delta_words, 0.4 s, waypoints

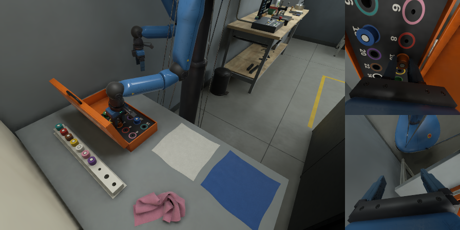R -206 569 1099, 0 100 0, 43 0 -90, 94. L -253 628 597, -16 98 13, -64 0 -77, 31. Base. Camera 701, 3 69 73, 100 -4 0

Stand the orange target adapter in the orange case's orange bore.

R right 0 L down 2 open 14 B500500500
